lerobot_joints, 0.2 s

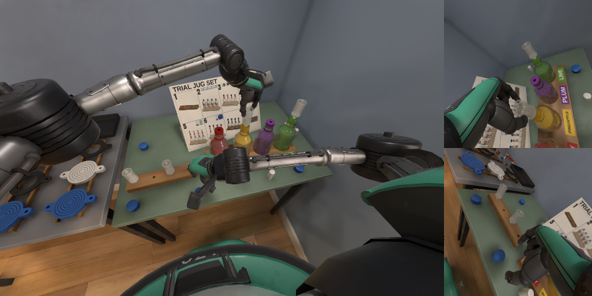R joints 55 47 -81 136 28 -71 55, 329 -17 124, 0 1 -100, 82 57 1, 42, tips 15 7 124, 15 86 126, 6 43 74, -10 40 66, -21 39 59. L joints 90 -2 -84 71 76 -58 14, 489 -217 258, 1 0 -100, -50 87 -1, 19, tips 15 -22 124, 14 -68 126, 7 -45 62, -10 -43 56, -22 -42 51. Torso joints 312. Base. Head -14 48. Camera 102 -19 572, 61 -17 -78, -24 -97 1
{"right_j1.pos": 54.6, "right_j2.pos": 47.2, "right_j3.pos": -81.2, "right_j4.pos": 136.2, "right_j5.pos": 27.5, "right_j6.pos": -71.1, "right_j7.pos": 55.2, "right_grip.pos": 44, "right_thumb_x.pos": 14.7, "right_thumb_y.pos": 7.4, "right_thumb_z.pos": 124.3, "right_index_x.pos": 14.6, "right_index_y.pos": 86.2, "right_index_z.pos": 125.6, "right_middle_x.pos": 6.4, "right_middle_y.pos": 43.1, "right_middle_z.pos": 73.8, "right_ring_x.pos": -10.2, "right_ring_y.pos": 40.2, "right_ring_z.pos": 65.7, "right_little_x.pos": -21.4, "right_little_y.pos": 38.6, "right_little_z.pos": 59.3, "left_j1.pos": 89.8, "left_j2.pos": -1.7, "left_j3.pos": -83.7, "left_j4.pos": 70.6, "left_j5.pos": 75.7, "left_j6.pos": -58.1, "left_j7.pos": 13.6, "left_grip.pos": 20, "left_thumb_x.pos": 14.7, "left_thumb_y.pos": -22.2, "left_thumb_z.pos": 124.3, "left_index_x.pos": 14.5, "left_index_y.pos": -68.5, "left_index_z.pos": 125.7, "left_middle_x.pos": 6.7, "left_middle_y.pos": -45.0, "left_middle_z.pos": 62.5, "left_ring_x.pos": -9.7, "left_ring_y.pos": -43.3, "left_ring_z.pos": 55.7, "left_little_x.pos": -22.0, "left_little_y.pos": -41.8, "left_little_z.pos": 51.0, "t1.pos": 311.8, "forward.pos": 0.0, "left.pos": 0.0, "turn_left.pos": 0.0, "pan.pos": -14.2, "tilt.pos": 47.6}

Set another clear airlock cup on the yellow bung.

{"right_j1.pos": 54.6, "right_j2.pos": 47.1, "right_j3.pos": -81.2, "right_j4.pos": 136.3, "right_j5.pos": 27.5, "right_j6.pos": -71.3, "right_j7.pos": 55.2, "right_grip.pos": 44, "right_thumb_x.pos": 14.7, "right_thumb_y.pos": 7.4, "right_thumb_z.pos": 124.3, "right_index_x.pos": 14.7, "right_index_y.pos": 86.4, "right_index_z.pos": 125.6, "right_middle_x.pos": 6.4, "right_middle_y.pos": 43.2, "right_middle_z.pos": 73.5, "right_ring_x.pos": -10.3, "right_ring_y.pos": 40.6, "right_ring_z.pos": 65.5, "right_little_x.pos": -20.9, "right_little_y.pos": 38.7, "right_little_z.pos": 58.8, "left_j1.pos": 91.8, "left_j2.pos": 0.4, "left_j3.pos": -81.6, "left_j4.pos": 73.2, "left_j5.pos": 77.1, "left_j6.pos": -60.9, "left_j7.pos": 13.7, "left_grip.pos": 23, "left_thumb_x.pos": 14.8, "left_thumb_y.pos": -20.8, "left_thumb_z.pos": 124.2, "left_index_x.pos": 14.5, "left_index_y.pos": -69.8, "left_index_z.pos": 125.7, "left_middle_x.pos": 6.8, "left_middle_y.pos": -45.1, "left_middle_z.pos": 62.4, "left_ring_x.pos": -9.8, "left_ring_y.pos": -42.9, "left_ring_z.pos": 55.6, "left_little_x.pos": -21.4, "left_little_y.pos": -41.1, "left_little_z.pos": 51.1, "t1.pos": 311.8, "forward.pos": 0.0, "left.pos": 0.1, "turn_left.pos": 0.0, "pan.pos": -14.1, "tilt.pos": 47.6}
